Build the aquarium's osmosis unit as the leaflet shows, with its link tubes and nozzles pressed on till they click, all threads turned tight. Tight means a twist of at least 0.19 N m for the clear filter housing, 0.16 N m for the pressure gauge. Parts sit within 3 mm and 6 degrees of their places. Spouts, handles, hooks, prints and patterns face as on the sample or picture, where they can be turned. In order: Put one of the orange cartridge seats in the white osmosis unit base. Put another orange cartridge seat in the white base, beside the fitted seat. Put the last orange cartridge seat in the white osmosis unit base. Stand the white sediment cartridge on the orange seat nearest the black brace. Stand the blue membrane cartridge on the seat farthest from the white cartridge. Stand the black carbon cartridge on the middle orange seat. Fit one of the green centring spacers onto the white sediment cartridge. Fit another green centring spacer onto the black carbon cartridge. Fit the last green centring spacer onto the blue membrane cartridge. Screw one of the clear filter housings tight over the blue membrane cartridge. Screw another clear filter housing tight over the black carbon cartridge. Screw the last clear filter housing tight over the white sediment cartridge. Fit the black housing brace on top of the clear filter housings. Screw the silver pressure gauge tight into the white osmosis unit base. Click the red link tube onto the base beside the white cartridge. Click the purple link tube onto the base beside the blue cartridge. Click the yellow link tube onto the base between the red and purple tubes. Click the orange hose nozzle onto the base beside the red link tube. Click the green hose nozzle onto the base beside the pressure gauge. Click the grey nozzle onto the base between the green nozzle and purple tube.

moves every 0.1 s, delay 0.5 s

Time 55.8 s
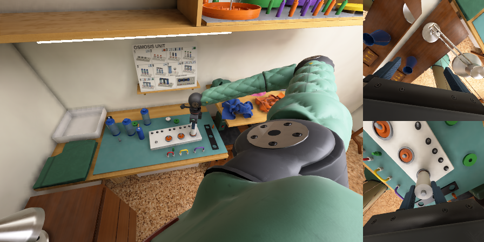C546 R520677403501600499529501596039e629564375 L338585220501600500573500568110e361520095 E457546

R500504499500516500500
R500503500501519500500
R501502499500517500500
R501500499500511500500
hold
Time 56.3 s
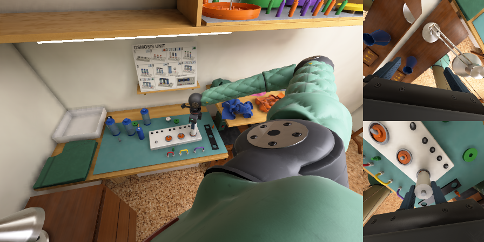C546 R520678403501600499534501594039e628564375 L338585220501600500573500568110e361520095 E457546

hold
R501500500500500500500
R501500500500500500510
hold
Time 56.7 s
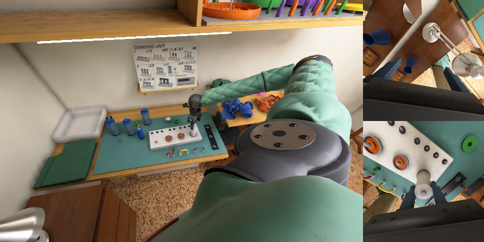C546 R520679403500600499554501584039e628564376 L338585220501600500573500568110e361520095 E457546

hold
hold
hold
hold
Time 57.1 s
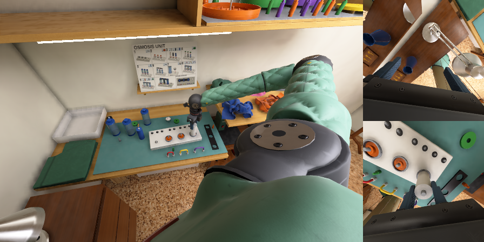C546 R520679403500600499556501583039e628564376 L338585220501600500573500568110e361520095 E457546

R500489499
R498479499500500500511
R490474499
R479476498500499500500
R465486498500498500500
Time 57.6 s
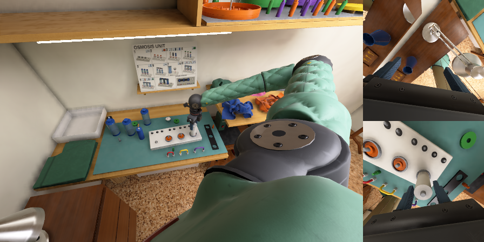C546 R520679403501600499556500583049e628564376 L338585220501600500573500568110e361520095 E457546

R453495498500497500500
R447499498500496500500
R446499497501495500500
R446500497501495500500
